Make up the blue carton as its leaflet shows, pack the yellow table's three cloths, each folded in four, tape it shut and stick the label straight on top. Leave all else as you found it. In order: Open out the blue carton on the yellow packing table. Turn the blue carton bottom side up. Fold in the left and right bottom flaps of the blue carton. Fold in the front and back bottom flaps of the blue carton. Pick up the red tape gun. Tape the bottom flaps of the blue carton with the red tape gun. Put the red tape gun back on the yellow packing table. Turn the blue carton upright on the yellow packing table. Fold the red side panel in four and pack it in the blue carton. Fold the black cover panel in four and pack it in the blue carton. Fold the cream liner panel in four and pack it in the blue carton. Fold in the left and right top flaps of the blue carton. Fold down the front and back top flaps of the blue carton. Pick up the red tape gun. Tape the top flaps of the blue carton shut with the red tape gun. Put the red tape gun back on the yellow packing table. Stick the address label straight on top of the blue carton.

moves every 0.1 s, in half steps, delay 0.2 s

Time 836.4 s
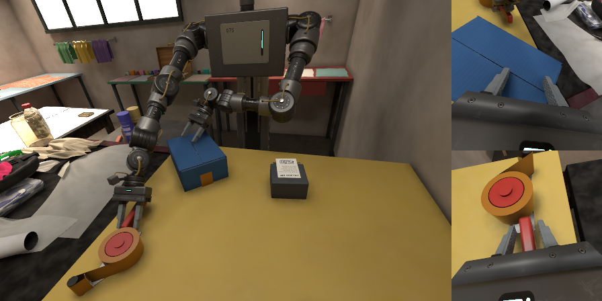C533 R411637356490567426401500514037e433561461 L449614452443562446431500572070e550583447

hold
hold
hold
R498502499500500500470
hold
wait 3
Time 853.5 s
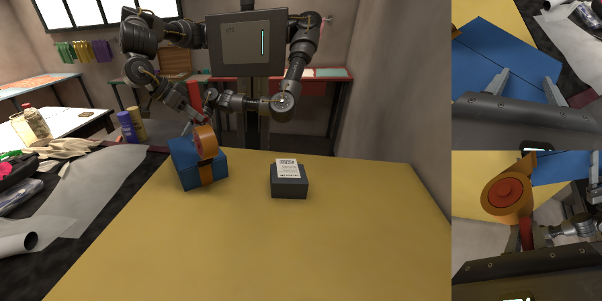C533 R475569405564574519460511591022e423504458 L449614452443562446431500572070e550583447

R490510520509500501500
R490510520
R490512520510500503500
R490512520509500504500
R492514519
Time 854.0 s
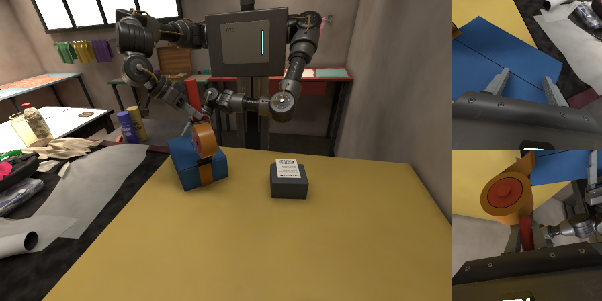C533 R474568407565574517460514591022e417505460 L449614452443562446431500572070e550583447

R493514513
R494514508502500501500
R493514507500500500500
hold
hold
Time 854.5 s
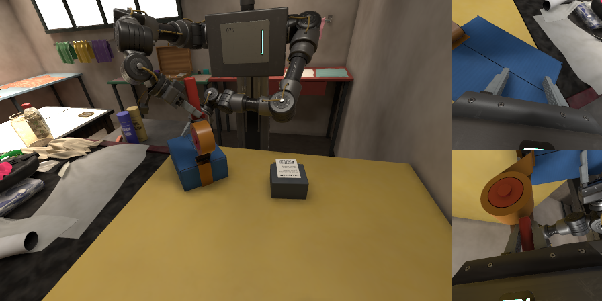C533 R473568411565574519460511591022e415504462 L449614452443562446431500573070e550583448

R497514500
hold
hold
R494514505500500500500
R492512511498500499500
